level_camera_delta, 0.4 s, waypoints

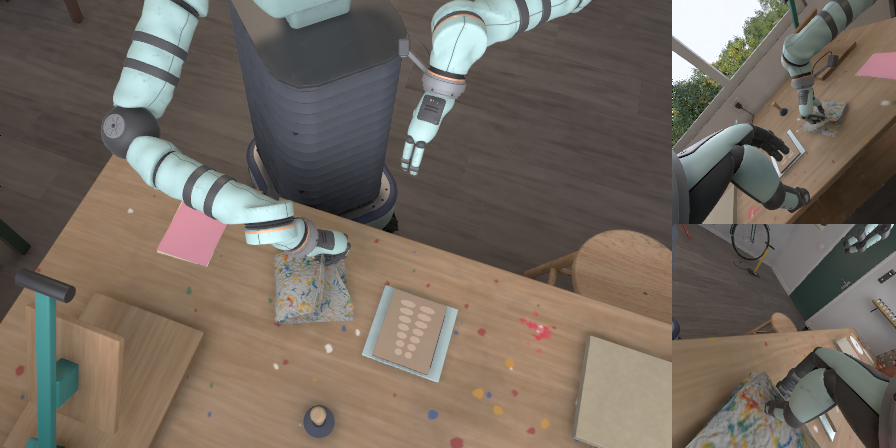R -3 916 404, -3 100 -1, 100 3 9, 0, tips 13 23 104, 17 34 102, 5 35 104. L 138 756 525, 0 100 0, 34 0 94, 48, tips 12 -9 104, 18 -69 105, 3 -70 105. Camera 968, 1 89 46, 100 -1 0

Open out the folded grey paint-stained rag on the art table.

R501508500t501514496i499493497m499497499 L500500500t500500501i500499501m500500500
